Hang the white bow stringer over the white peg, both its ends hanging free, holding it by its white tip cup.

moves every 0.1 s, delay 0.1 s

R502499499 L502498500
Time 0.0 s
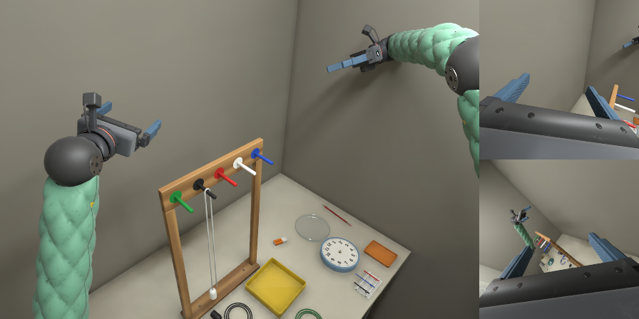C536 R578584498406524477489544589110e615545386 L441582411517510598594528481110e429679285

L502498499 B500498505
B502492519
B503485538
B505479554
B506475562
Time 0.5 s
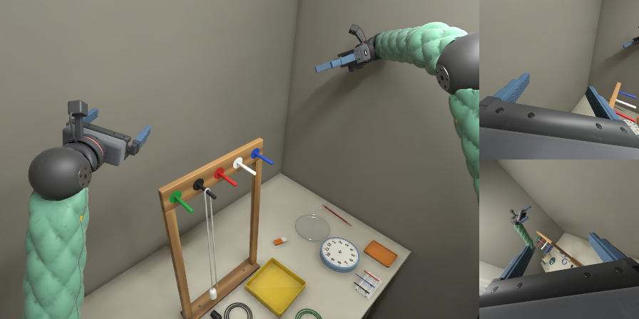C536 R562585496408524468481544588110e609545389 L434582397508510599596528490110e433679271

B506474564
B505476560
B505481549
B503488530
hold
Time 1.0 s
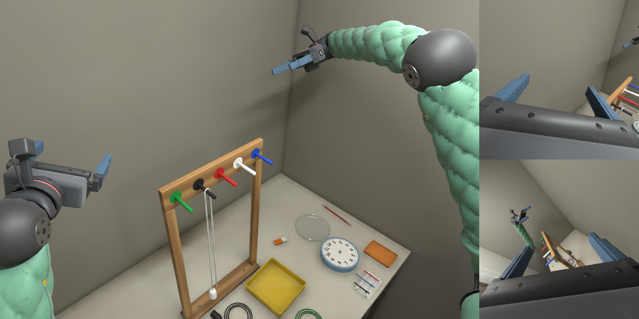C536 R531584490416524452466544583110e597545393 L423582369490510599596528507110e445679245

hold
hold
hold
hold
hold
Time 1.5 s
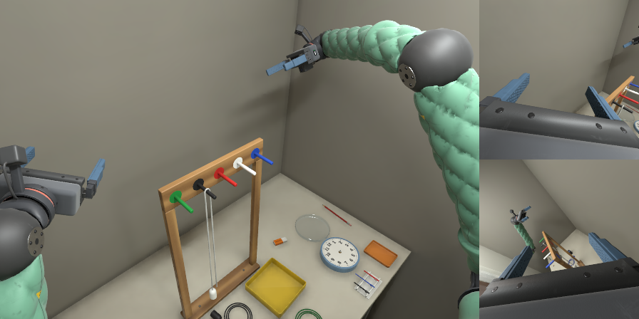C536 R530584490416524452465544583110e596545393 L422582368489510599596528508110e445679244

hold
hold
hold
L500509504503497498500
L498521510505493495500
L497538515507488491500
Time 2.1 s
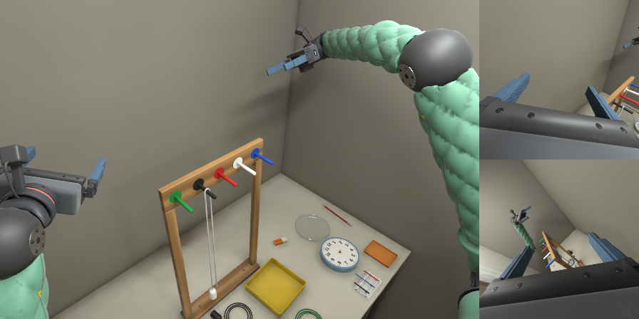C536 R530584490416524452465544583110e596545393 L422585369487508599596526511110e446683243

L498548515508484489500
L505559512505482487500e513548496
L514564506502481487500
L523566500498480487500
L529567495495480488500
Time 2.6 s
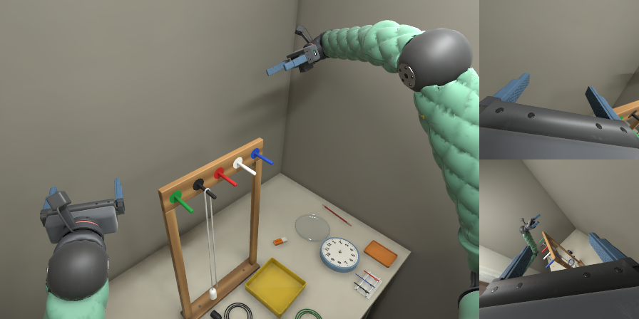C536 R530585490416524452465544583110e596545393 L423613375460506591591504540110e452703239

L533564490493481489500
L535562488491482490500
L538563486489483491500
L539561486489485492460
L538562490490491494460
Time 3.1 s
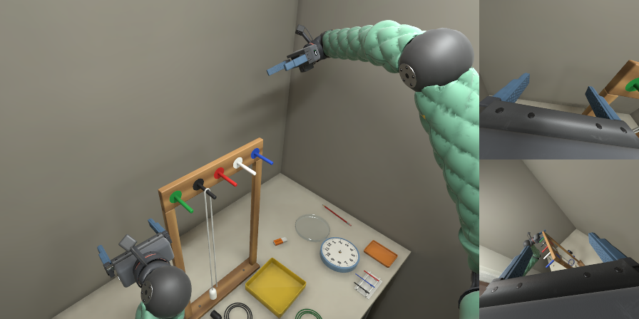C536 R530584490416524452465544583110e596545393 L440646369436526572574496567110e458717238

R502499500 L537562496491499495460e513522489
L535565503492507496460e517523479
L534565508494513497475e520524473
L533565511495516498500e522523470
L533567512496518499500e522521469
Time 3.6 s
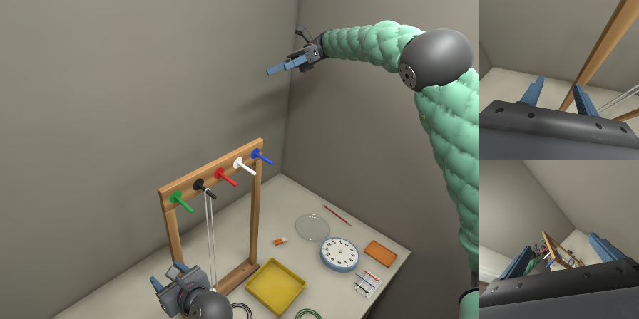C536 R530584490416524452465544583110e596545393 L458679369443539572578500562058e467728226

L532564513496518499500e520517471
L533567512496519498500e519514474
L533565512496519498500e516511478
L533566511496518498500e514509481
L529557509497516498500e510505487
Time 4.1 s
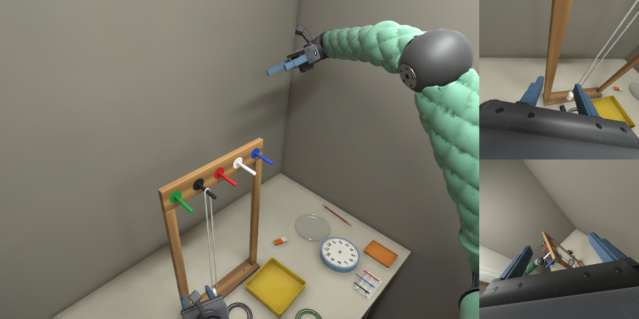C536 R530585490416524452465544583110e596545393 L474714376469546583594501535058e477735213

L526550508497514499500e507504492
L520539506498511499500
L514525504498508499500
L508512502
hold
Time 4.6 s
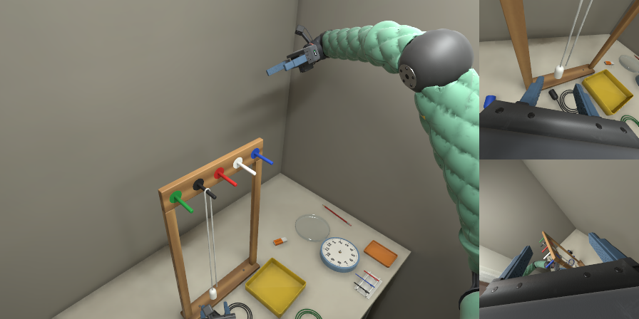C536 R530585490416524452465544583110e596545393 L484735379486550586599500516058e479737210

hold
hold
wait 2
L502497500
hold
hold
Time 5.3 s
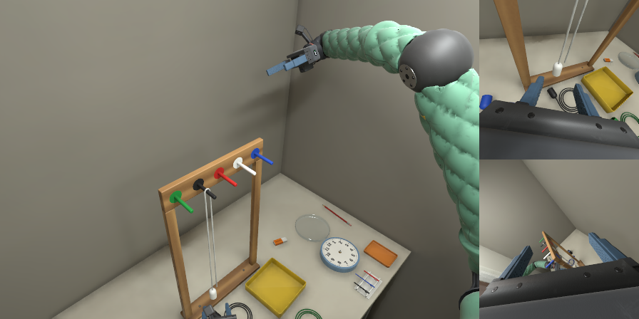C536 R530585490416524452465544583110e596545393 L484735379487550586599500515058e479737210

hold
L500504509
L498509518
L497513526
L495515529
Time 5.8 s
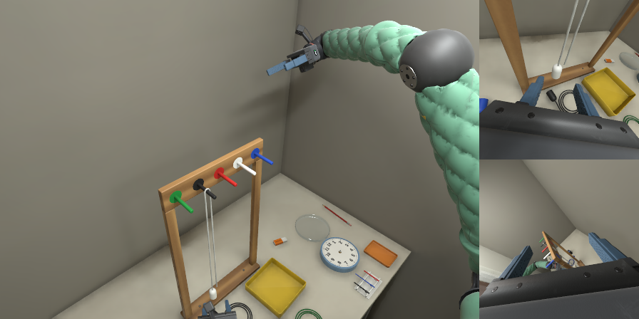C536 R530585490416524452465544583110e596545393 L483738385487550586599500515058e480741216

L496516531e500514531
L496516529
L496512524
L498510518500500501500
L499504511
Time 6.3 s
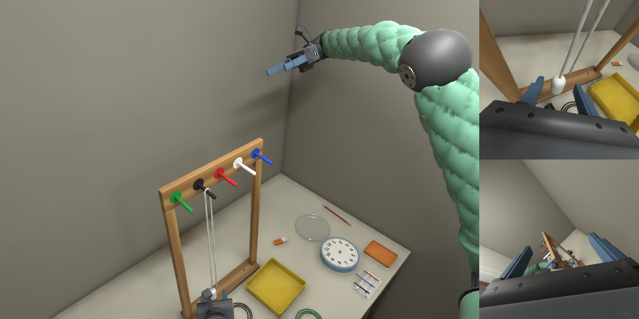C536 R530585490416524452465544583110e596545393 L480746399487550586599500515058e481747229

L501501504
hold
L502499500500500500460
L501498500500500500460
L501498500500500500460
L501499500500500500460
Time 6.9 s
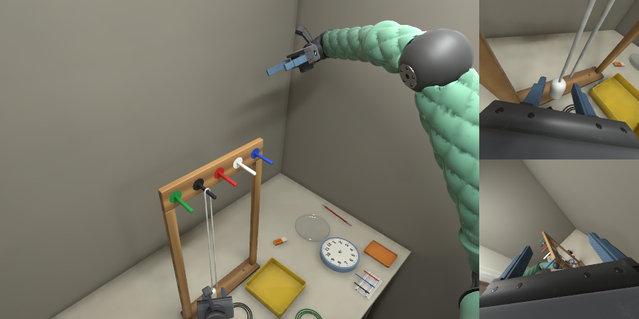C536 R530585490416524452465544583110e596545393 L480747400487550586599500515029e481747230

hold
hold
hold
hold
L513494499
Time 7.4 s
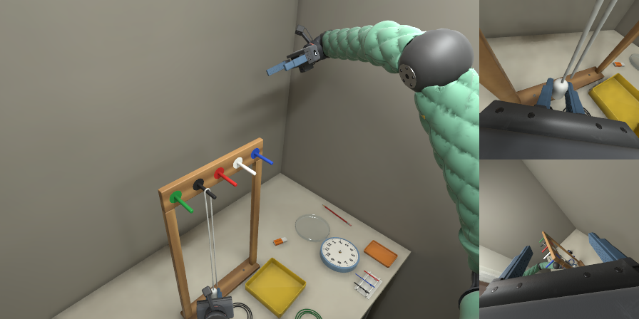C536 R530585490416524452465544583110e596545393 L480747400487550586599500515023e481747230

L526489497
L540481495501500500500
L546472494501502499500e504507510
L538453494503505497500e491494510
L525437495505508495500e479480510
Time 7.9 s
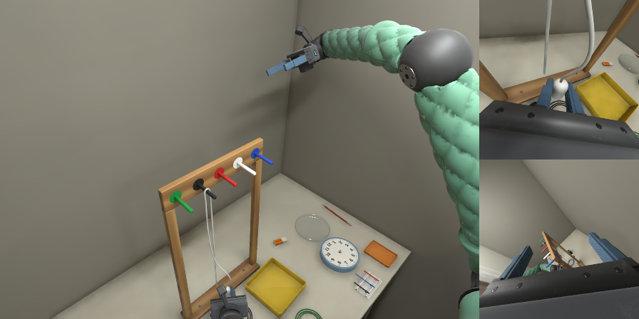C536 R530584490416524452465544583110e596545393 L496738398489549587599499514023e483750233

L515427495506509494500e473472509
L509425495507510494500e471467509
L507424495507511493500e471466509
L507423495507511493500e473467510
L507422495507510493500e476468512
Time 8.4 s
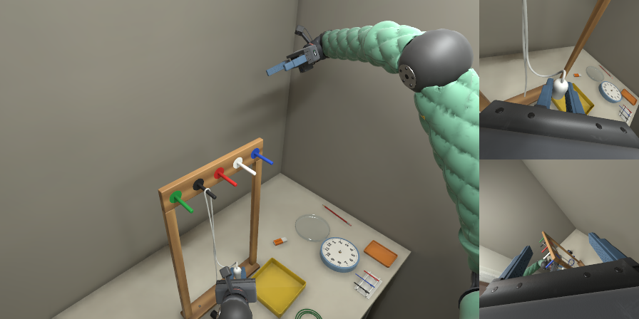C536 R530585490416524452465544583110e596545393 L502702395508539592599488497023e469735236

L507423495507510493500e478470514
L507423495507510493500e480472517
L507423495507510493500e482474521
L506423496505508492500e483475526
L505425497504506491500e485476530
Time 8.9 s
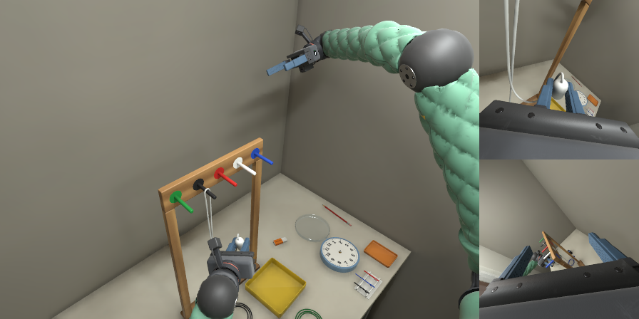C536 R530585490416524452465544583110e596545393 L505664392528526592595477478023e459720245

L505425497503504490500
L504425497501502488500
L504424498499501487500
L503425499498499486500
L502426500497498485500
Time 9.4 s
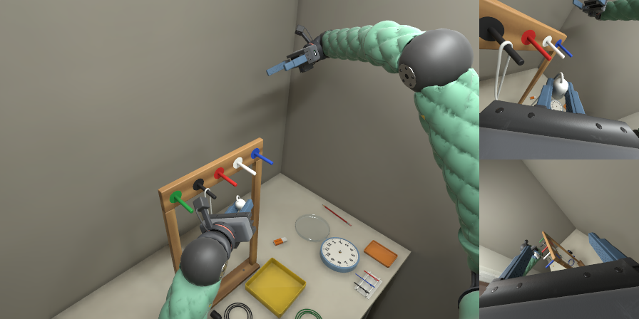C536 R530585490416524452465544583110e596545393 L506626391537518591587459473023e451703262

L501426500495496484500
L501427501494495484500
L500426501493494483500
L500425501492493482500
L500428501492493482500
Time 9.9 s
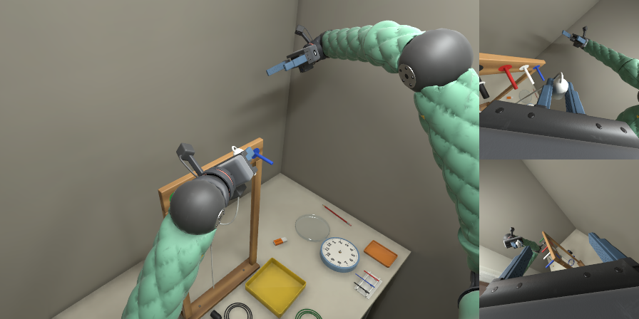C536 R530585490416524452465544583110e596545393 L505589391535517592572433485023e445674278

L500427501492493482500
L500426501492494482500
L500425501492494482500
L500429501493494483500
L501435501493494485500
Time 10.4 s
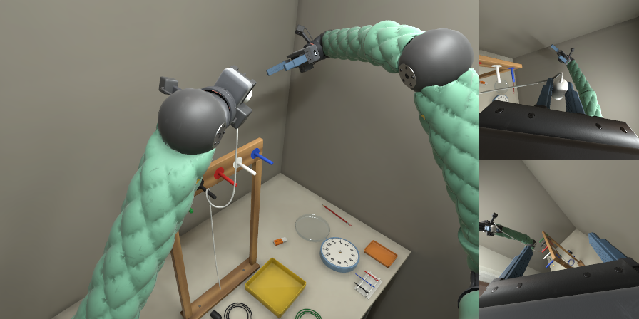C536 R530585490416524452465544583110e596545393 L504552392530521593548412504023e447642288

L501444500494494487500
L501457500496495490500
L501470500497497493500
L500483500499499496500
hold
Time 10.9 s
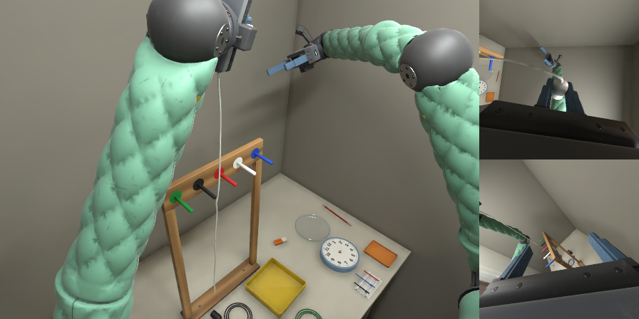C536 R530585490416524452465544583110e596545393 L504529393528524593530406515023e452624292

hold
hold
hold
hold
L504498498
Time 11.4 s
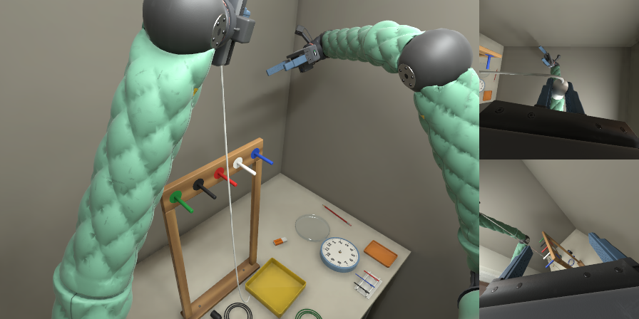C536 R530585490416524452465544583110e596545393 L503529393528523593529405514023e452624292

L504498498
hold
hold
L502499500
hold
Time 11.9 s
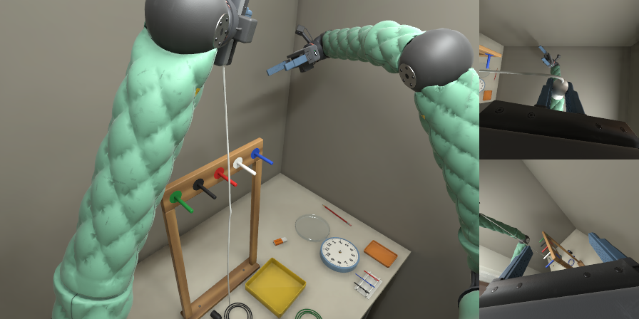C536 R530585490416524452465544583110e596545393 L504529392528523593529405514023e452624292

hold
hold
hold
hold
hold
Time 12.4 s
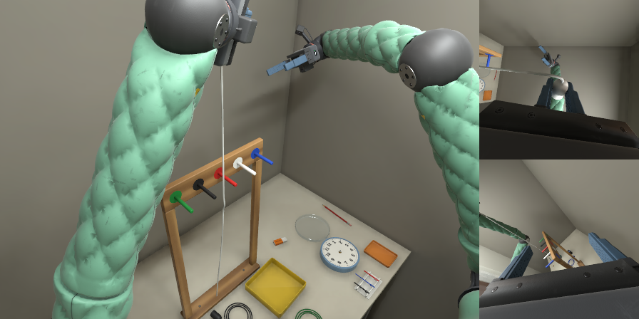C536 R530585490416524452465544583110e596545393 L504529392528523593529405514023e452624292

hold
hold
hold
hold
hold
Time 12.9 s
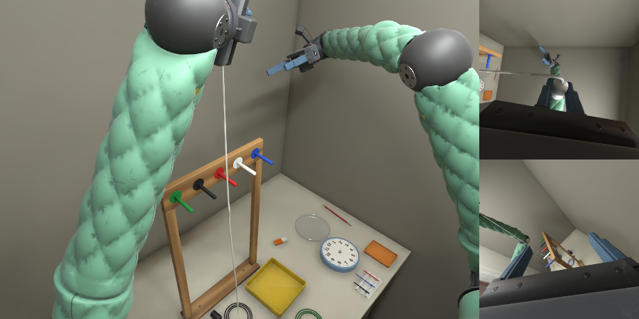C536 R530585490416524452465544583110e596545393 L504529392528523593529405514023e452624292

hold
hold
hold
hold
hold
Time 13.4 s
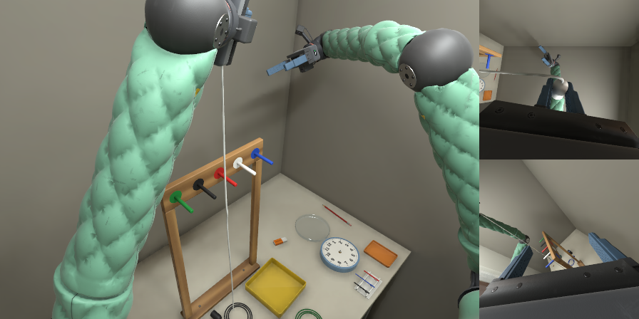C536 R530585490416524452465544583110e596545393 L504529392528523593529405514023e452624292

hold
hold
hold
hold
hold
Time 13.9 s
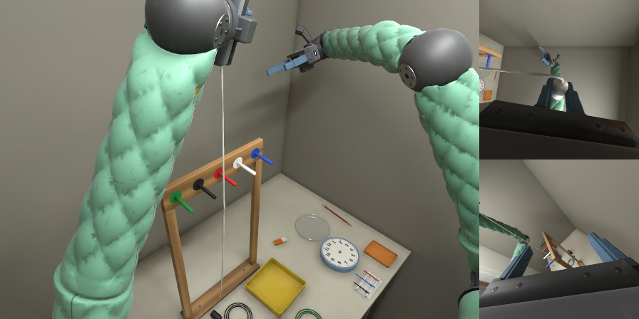C536 R530585490416524452465544583110e596545393 L504529392528523593529405514023e452624292

hold
hold
hold
hold
hold
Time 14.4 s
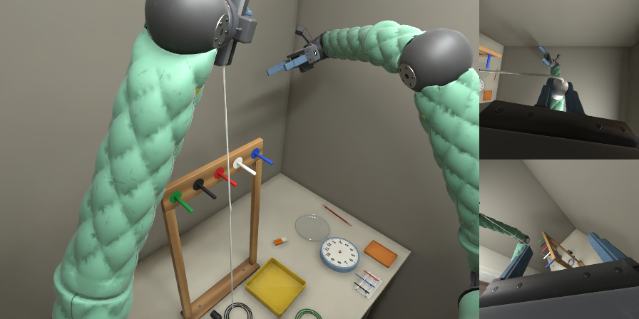C536 R530585490416524452465544583110e596545393 L504529392528523593529405514023e452624292

hold
hold
hold
hold
hold
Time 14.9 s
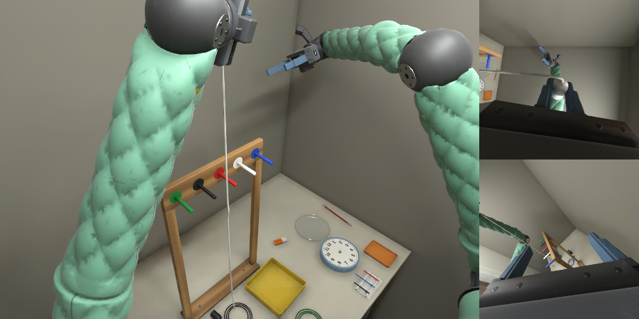C536 R530585490416524452465544583110e596545393 L504529392528523593529405514023e452624292

hold
hold
hold
hold
hold
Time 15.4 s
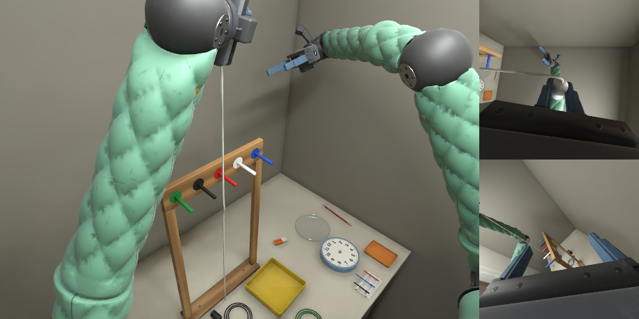C536 R530585490416524452465544583110e596545393 L504529392528523593529405514023e452624292

hold
hold
hold
hold
hold
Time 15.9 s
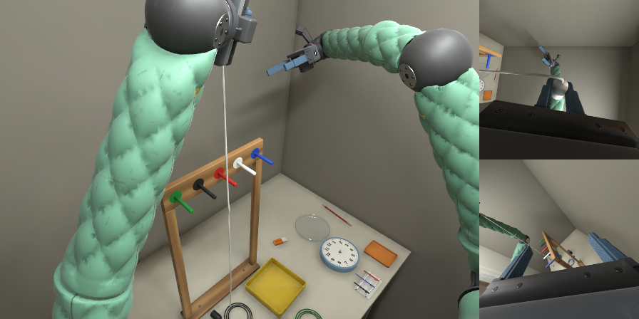C536 R530585490416524452465544583110e596545393 L504529392528523593529405514023e452624292

hold
hold
hold
hold
hold
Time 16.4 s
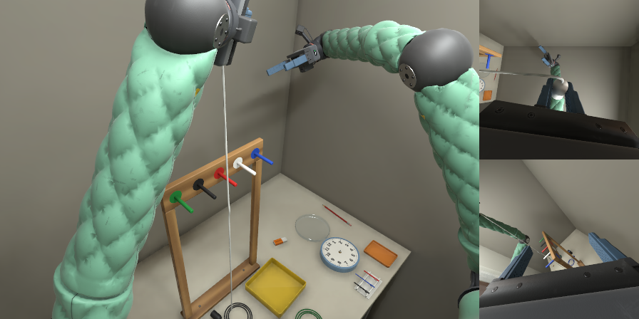C536 R530585490416524452465544583110e596545393 L504529392528523593529405514023e452624292

hold
hold
hold
hold
L505510502499497499500e498512503
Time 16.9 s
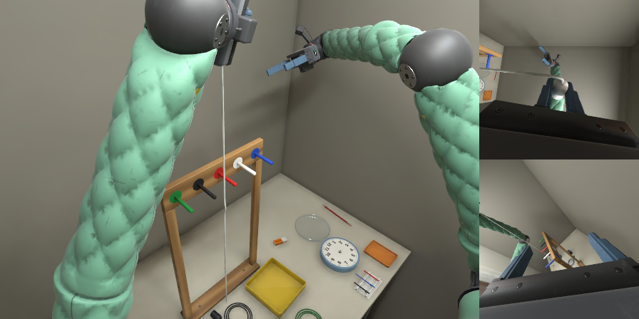C536 R530585490416524452465544583110e596545393 L504529392528523593529405514023e452624292

L508523506499494498500
L511538511498491497500
L512549513498489496500
L514558515497487495500
L516563516497486495500
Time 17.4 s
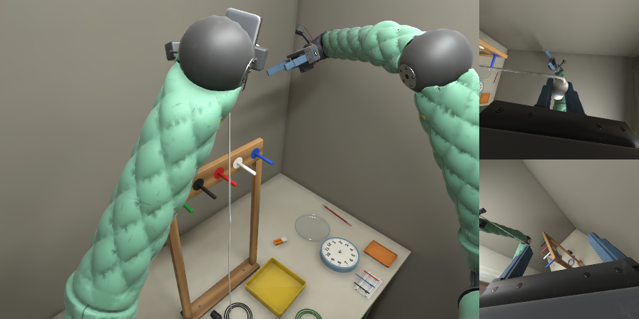C536 R530585490416524452465544583110e596545393 L507546397516524596522404520023e449633289

L518567518497484495500
L518566517497484495500
L518567518497484494500
L515566518497485494500
L507560520498486495500
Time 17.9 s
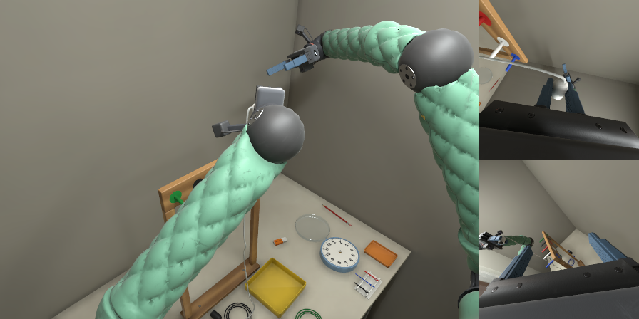C536 R530585490416524452465544583110e596545393 L515581406492528596505404528023e448644291

L497553522500486497500
L487546525502486498500
L480540527503487498500e501531509
Re496505509 L479533526503489498500e502528508
L484528525503491499500e504524511
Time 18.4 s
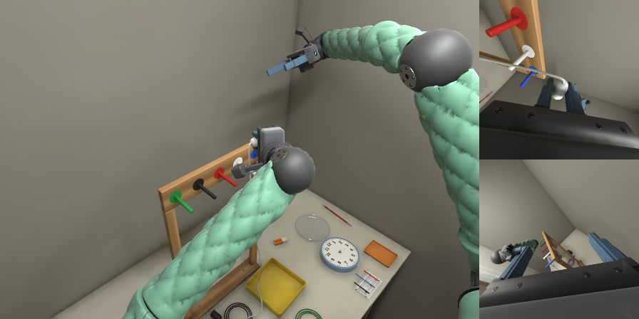C536 R530585490416524452465544583110e596545393 L510606419471527592493404526023e448657297

L498521522502494500500e506519517
L510515520e508513521
L517510517e507507519
L517506514
L511504508
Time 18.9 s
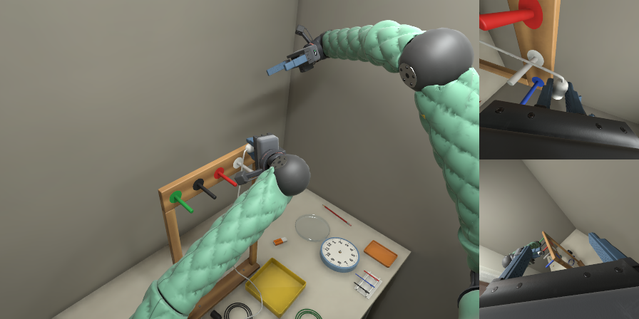C536 R530585490416524452465544583110e596544393 L511616430465525590491403524023e452661306

hold
hold
hold
hold
hold
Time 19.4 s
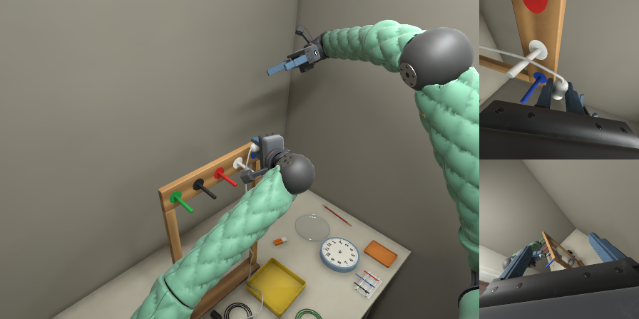C536 R530585490416524452465544583110e596545393 L513617432465525590491403523023e452661307

L500498498
hold
hold
L500499498
hold
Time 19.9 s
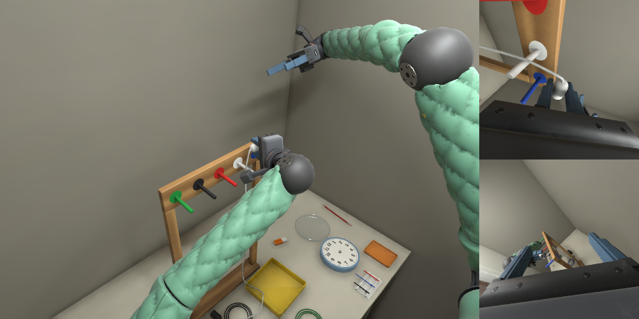C536 R531585490416524452465544583110e596544393 L512616431465525590491403523023e452662307

hold
hold
hold
hold
L501498499
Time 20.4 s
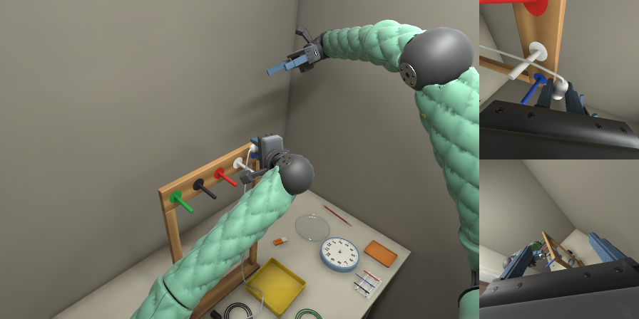C536 R530585490416524452465544583110e596544393 L512617431465525590491403523023e452662307

hold
hold
hold
hold
hold
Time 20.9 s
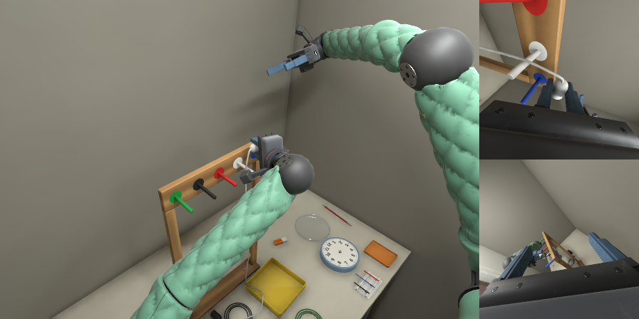C536 R530585490416524452465544583110e596544393 L512617431465525590491403523023e452662307

hold
hold
hold
hold
hold
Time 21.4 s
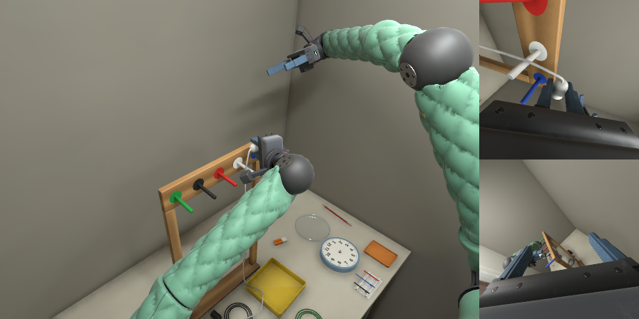C536 R530585490416524452465544583110e596544393 L512617431465525590491403523023e452662307

hold
L502507498
L502517497501500500500
L501525497
L500528498e499525492
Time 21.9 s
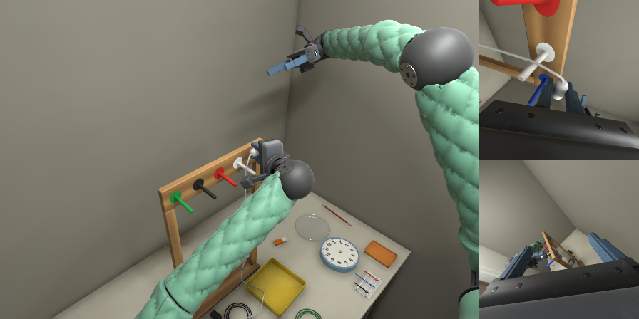C536 R531585490416524452465544583110e596545393 L513623431465525590491403523023e452667305

L501530498e499523491
L501531498e500523491
L501530499e501524492
L501532499e501526491
L501532499e501526490
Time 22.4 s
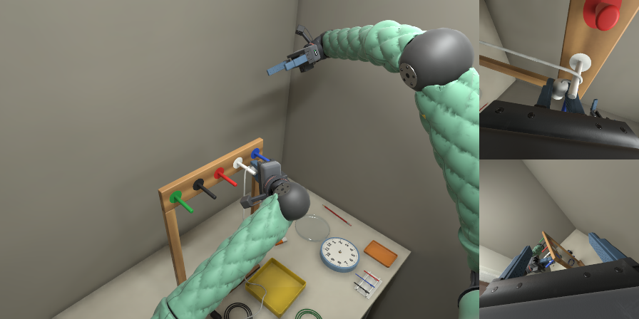C536 R531585490416524452465544583110e596545393 L513639431465524590491403523023e452677302

L500531499e500525488
L500531500500503501500e500525485
L499532501501508502500e499526477
L497533504502515504500e496527464
L495534506503522505500e494522454
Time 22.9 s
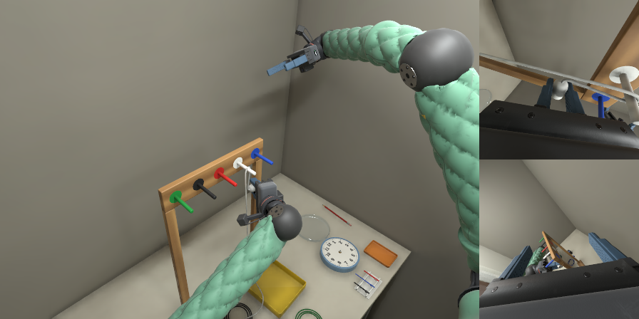C536 R531585490416524452465544583110e596545393 L512656432474523594496403522023e451689292

L494538507503528507500e492513448
L494544506502531508500e491501449
L495550505501531512500e489479458
L496554502499529516500e488464469
L497557499497523521500e490456485
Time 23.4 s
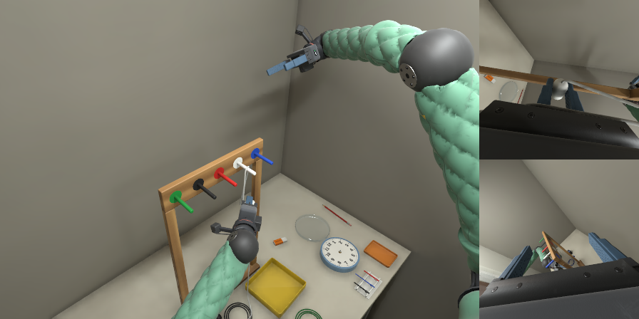C536 R530584490416524452465544583110e596545393 L509680436518521596524404516023e446686270

L499560497495517525500e491450497
L502561495493512529500e494452509
L502561493492509531500e497464514
L503560492492508532500e500474520
L502559492492507532500e501482522
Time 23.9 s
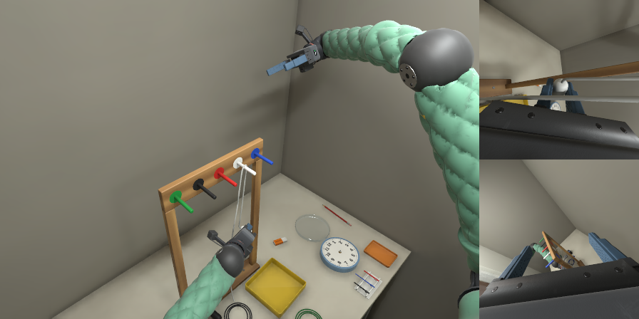C536 R530585490416524452465544583110e596545393 L509711433523542588569430515023e444669271

L502559493492506532500e502489525
L501557493493506531500e504497527
L501550494494506528500e504501525
L501542494494505523500e504501523
L501531495495503517500e504502520
